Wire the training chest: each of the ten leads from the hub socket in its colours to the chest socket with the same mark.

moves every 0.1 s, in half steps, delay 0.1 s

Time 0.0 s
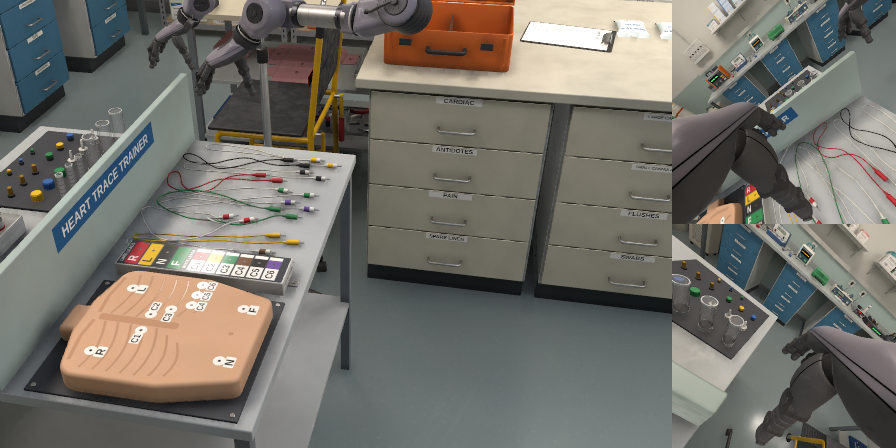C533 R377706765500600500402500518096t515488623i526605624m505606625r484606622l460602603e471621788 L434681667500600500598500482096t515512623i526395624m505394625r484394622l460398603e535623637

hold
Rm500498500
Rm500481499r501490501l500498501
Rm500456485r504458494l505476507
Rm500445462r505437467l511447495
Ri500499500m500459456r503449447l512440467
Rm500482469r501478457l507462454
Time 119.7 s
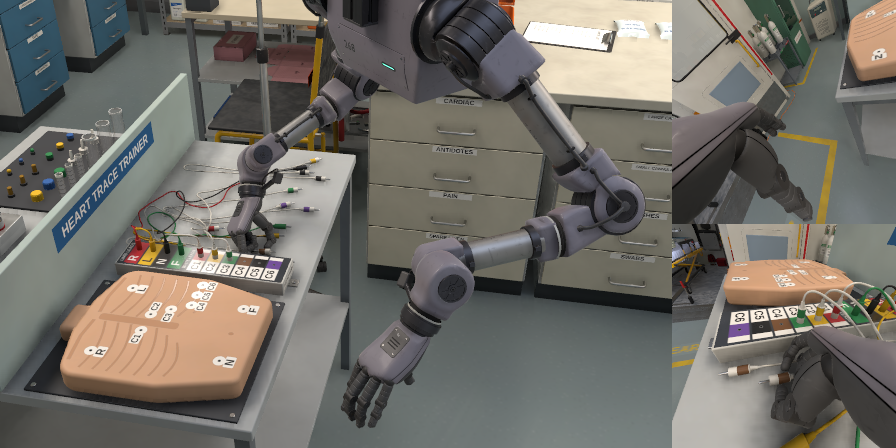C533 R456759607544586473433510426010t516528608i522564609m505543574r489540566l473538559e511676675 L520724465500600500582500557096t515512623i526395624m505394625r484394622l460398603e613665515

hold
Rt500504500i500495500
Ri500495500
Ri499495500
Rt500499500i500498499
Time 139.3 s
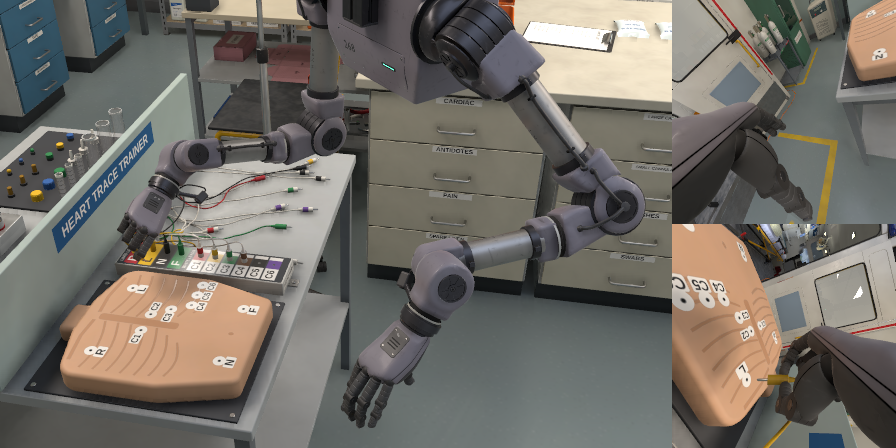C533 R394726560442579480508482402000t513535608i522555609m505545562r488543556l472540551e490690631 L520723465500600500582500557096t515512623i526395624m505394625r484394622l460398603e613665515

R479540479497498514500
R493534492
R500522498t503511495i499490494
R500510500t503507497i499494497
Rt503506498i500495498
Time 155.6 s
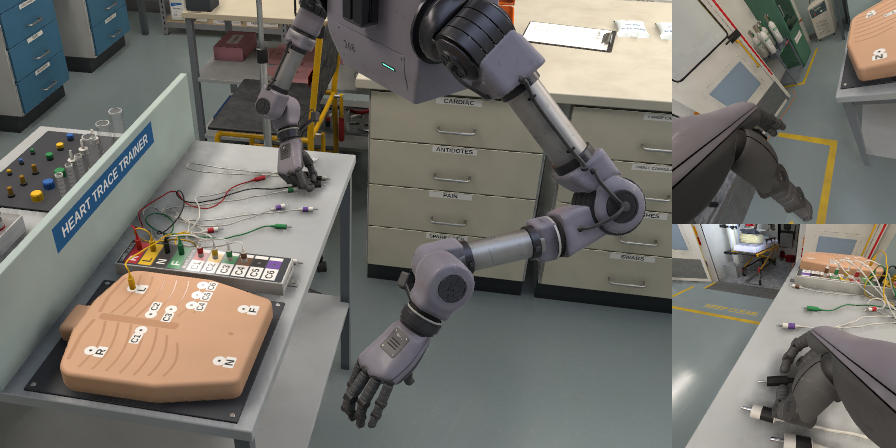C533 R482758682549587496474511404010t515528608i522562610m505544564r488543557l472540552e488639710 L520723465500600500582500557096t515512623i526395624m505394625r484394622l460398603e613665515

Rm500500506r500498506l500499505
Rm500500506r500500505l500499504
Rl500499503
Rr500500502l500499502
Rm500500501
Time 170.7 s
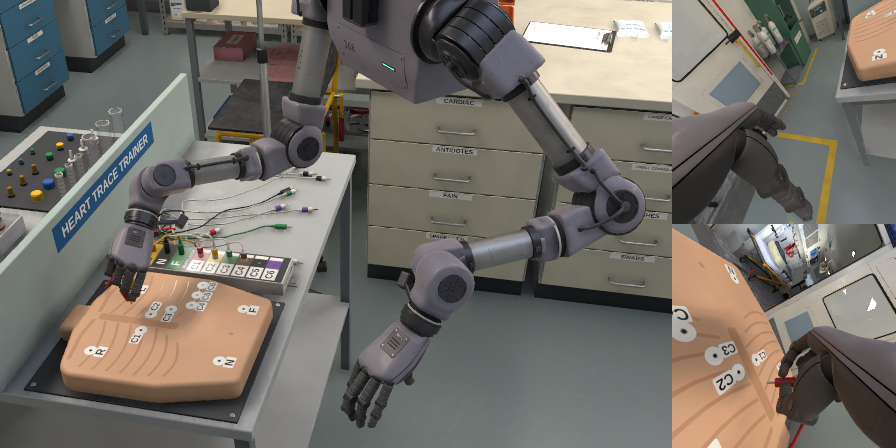C533 R400732538466590474519479404000t512535609i522555612m505546562r488543556l472540550e479687611 L520723465500600500582500557096t515512623i526395624m505394625r484394622l460398603e613665514

R544504595506516464500
R544506593508516465500
R546506593508516465500
R546508595506514464500
R544508595506514464500
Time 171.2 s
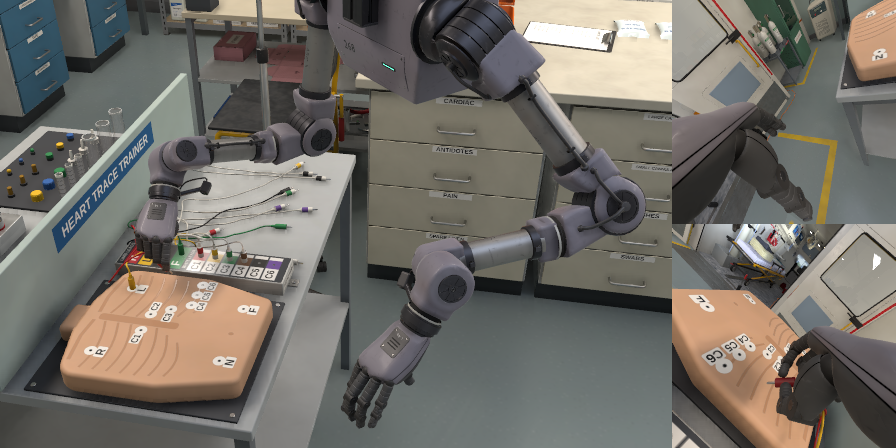C533 R413733563493598482499482402000t512535609i522555612m505546562r488543556l472540550e485690633 L520723465500600500582500557096t515512623i526395624m505394625r484394622l460398603e613665514

R544508595506516466500
R544510591506516466500t507522487i498478483
R546512595506516464500t507518490i499481486
R546514597508514465500t506514492i499485489m500500499r500501499
R544518593506514466500t505512494i499487491
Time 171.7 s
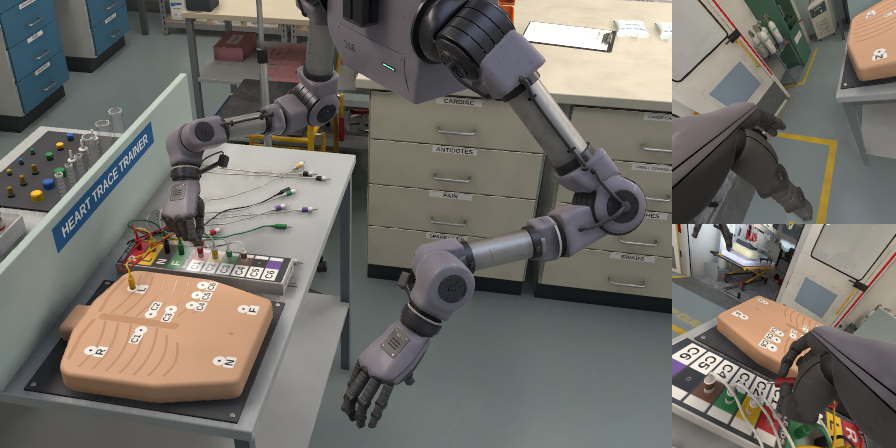C533 R426735588522596486480490402000t512535609i521555612m505546562r488543556l472540550e486684662 L520723465500600500582500557096t515512623i526395624m505394625r484394622l460398603e613664514

R546524595506516466500t504514493i499485490
R546530597506516466500t504516492i499483488m500500501r500499501
R546534591506514468500i499484489
R544542591506514468500t504513494i499486491
R542546585506514470500
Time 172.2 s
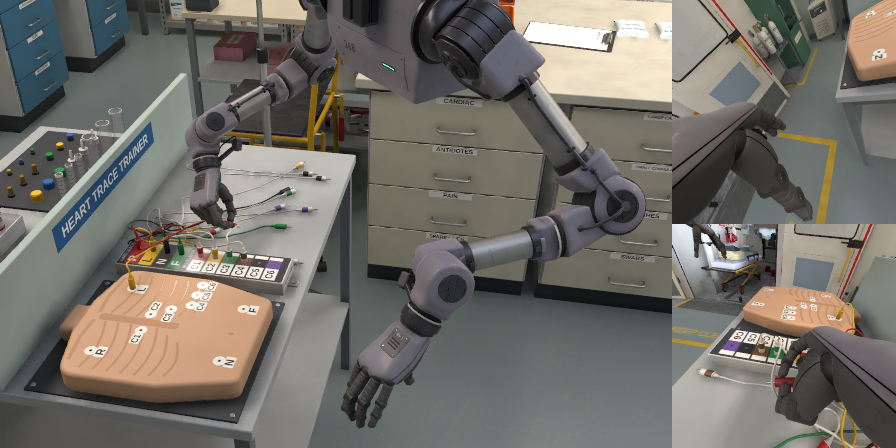C533 R439742612548586486466504406001t513535609i521555612m505546562r488543556l472540550e483669686 L520723465500600500582500557096t515512623i526395624m505394625r484394622l460398603e613665514

R532548566504510476500
R523550543503506484500
R511546521501502492500
R505540508
R500532502
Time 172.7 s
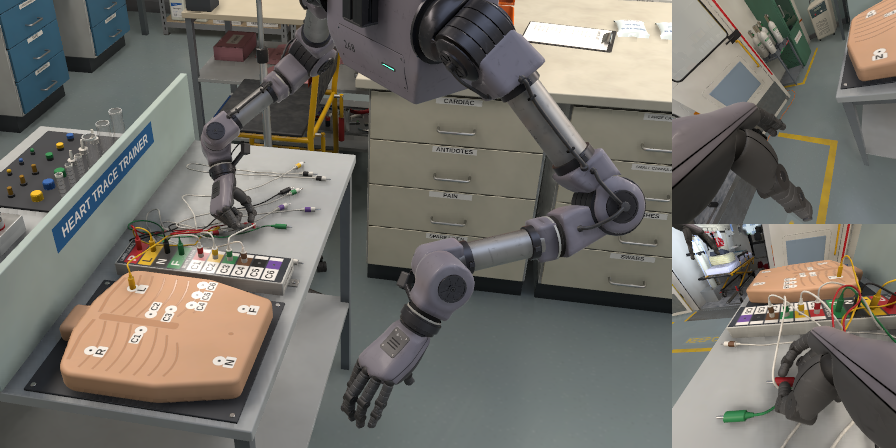C533 R447753627563576484460514409000t514535609i522555612m505546563r488543556l472540550e484668688 L520723465500600500582500557096t515512623i526395624m505394625r484394622l460398603e613665515

R500524500i499486490
R502514502t503508496i500491493m500499503r500499502l500499502
R502512502t501499499i500502496m500499506r500499505l501497505
R502510502t500494500i501509498m500499509r500496507l501498508
Rt500492500i501509498m500500506r500497508l500499508
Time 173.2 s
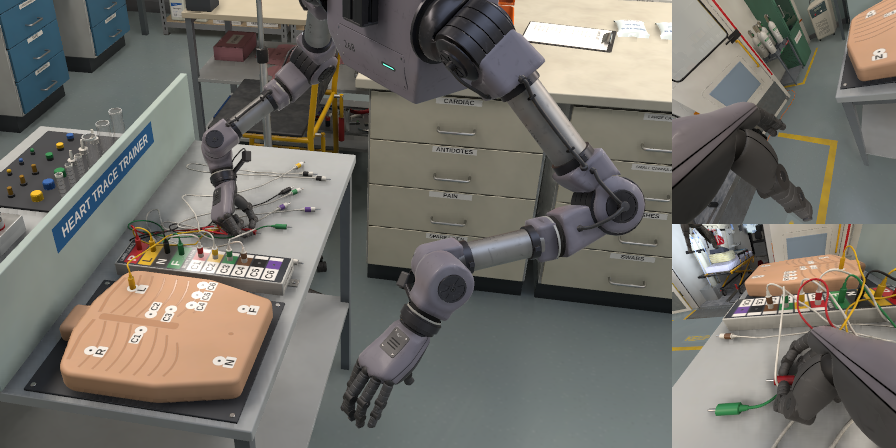C533 R447758627562577485461514409000t516535608i522556611m505545566r488542557l473538551e484670685 L520724465500600500582500557096t515512623i526395624m505394625r484394622l460398603e612665515

Rt500491502i501508500m500500505r500499508l500501506
R500508498500500494500t499491503i500503500m500499503r500502508l500501506
Rt499491503
Rt499491503i500499500r500503505l500502505
Rt499491503l499503505
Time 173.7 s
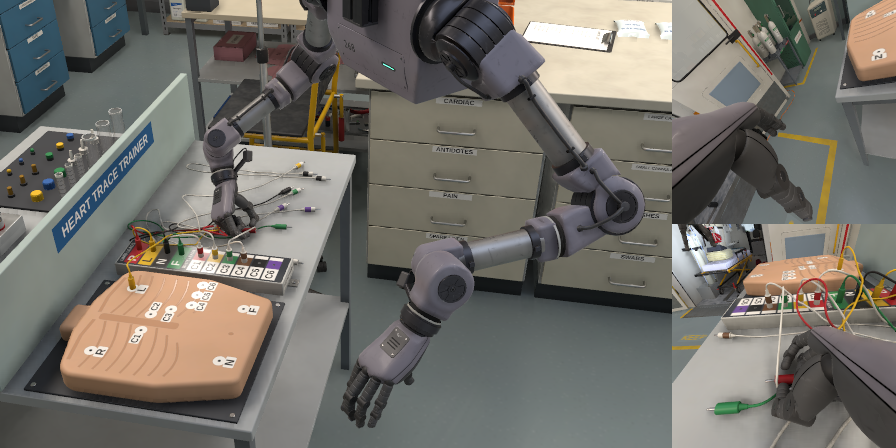C533 R447757627561578484459513410009t516530607i523566610m505543574r489539567l473536558e485670686 L520724465500600500582500557096t515512623i526395624m505394625r484394622l460398603e612665515

Rl500503504
Rt499492503r500502501
Rt500502500
Rt501505499r500501501l500502503
Rt501506499
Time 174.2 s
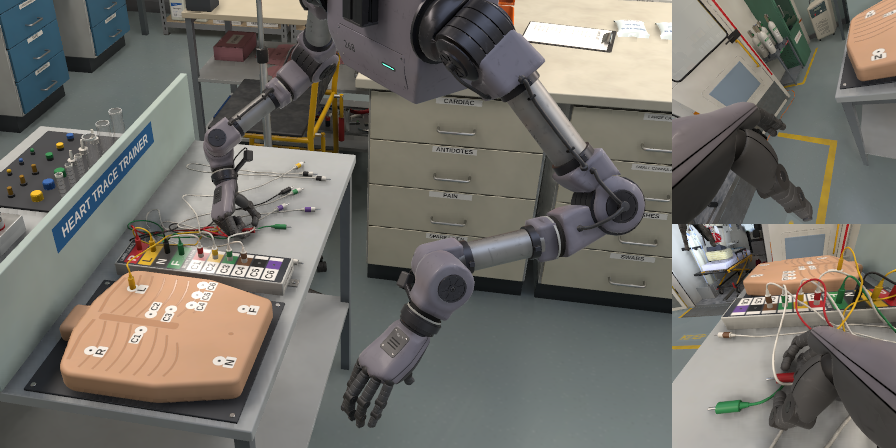C533 R447757628560578484459513410017t515522610i523565609m505543574r489541568l473537560e485670686 L520724466500600500582500557096t515512623i526395624m505394625r484394622l460398603e613665515

R502502496r500500501
R502490496
R494472498500500498500r500499499l500502501
R486460501502502506500r500499498
R472466506505504516500l500500498
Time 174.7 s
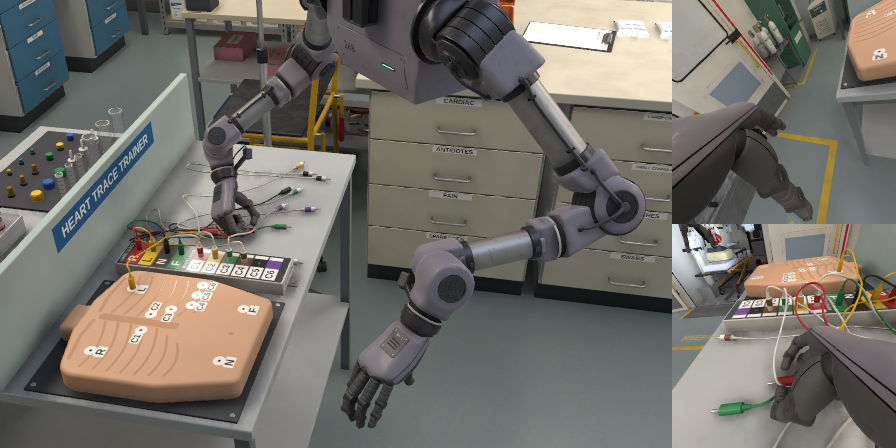C533 R447755627560578484459513410011t516528609i523565609m505543574r489541569l473539562e484668688 L520723465500600500582500557096t515512623i526395624m505394625r484394622l460398603e613665514

R464482506508504524500r500499498l500498498
R466494504506504526500
R472500502506504524500
R480502503505504516500
R488504501503502510500
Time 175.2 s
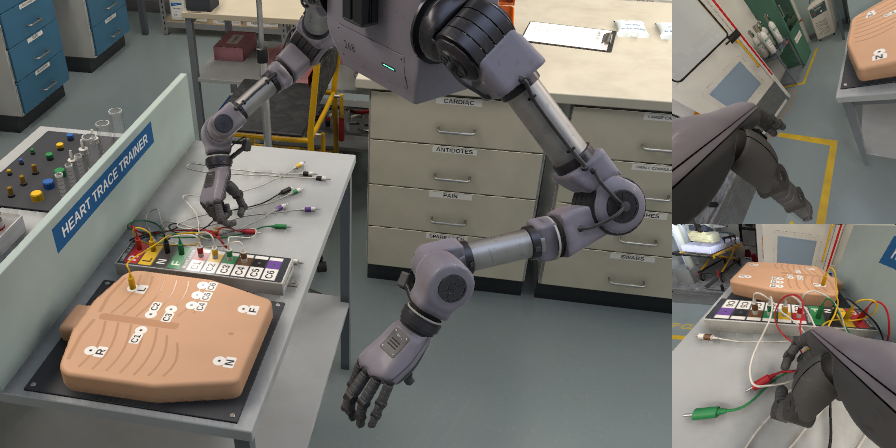C533 R438751629544589487454510412011t516528609i523565609m505543574r489540566l473538560e484662694 L520723465500600500582500557096t515512623i526395624m505394625r484394622l460398603e613665514

R494502500
hold
hold
hold
R502502498500498502500
R502502496500492504500
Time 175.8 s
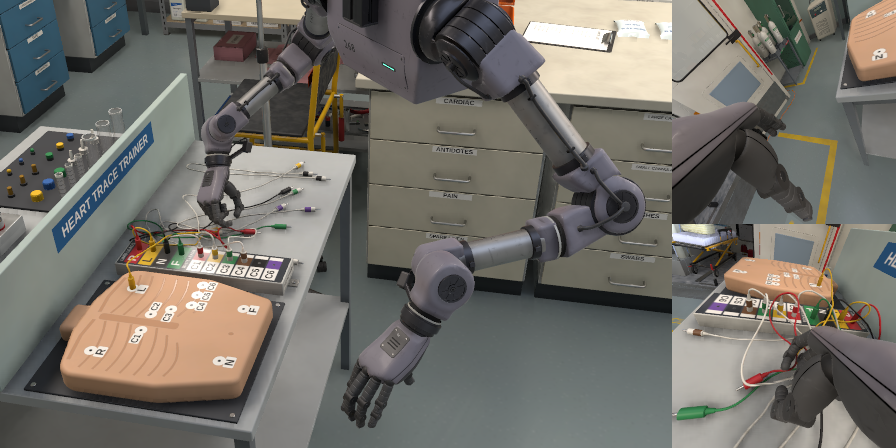C533 R436751629540591488452509413011t516528609i523565609m505543574r489540566l473537560e485662694 L520723465500600500582500557096t515512623i526395624m505394625r484394622l460398603e613665515

R505500490499484508500
R505500486499476510500
R509500481499470514500
R511502479499466514500
R511502479499464514500
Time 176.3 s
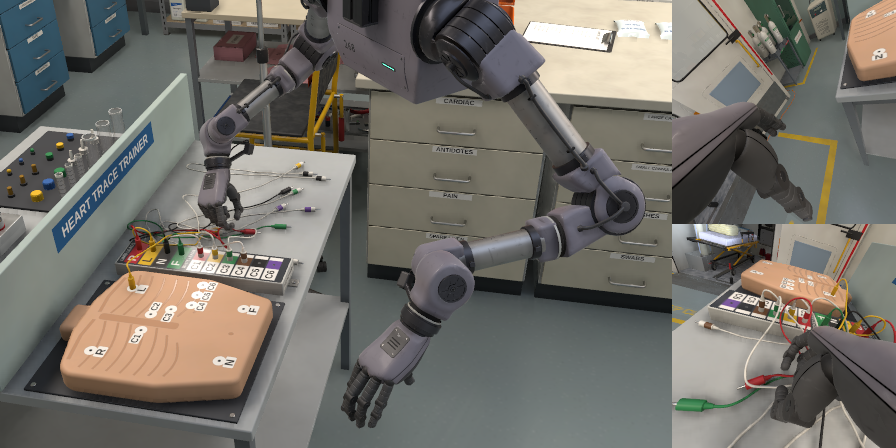C533 R437751627534594493467505406011t516528609i523565609m505543574r489540566l473537560e486665692 L520723465500600500582500557096t515512623i526395624m505394625r484394622l460398603e613665515

R509502479497464514500
R509502481499468514500
R509504485499476510500
R505512492500486506500
R504522498500494502500
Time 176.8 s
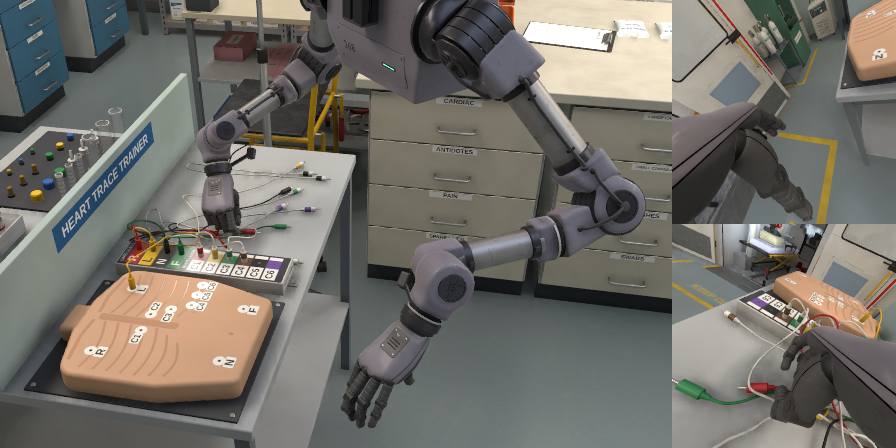C533 R439752622523597500495502400011t516528609i523565609m505543574r489540566l473537560e488670686 L520723465500600500582500557096t515512623i526395624m505394625r484394622l460398603e613665515

R504526502
R504524506
R509514513
R513504517
R517500515
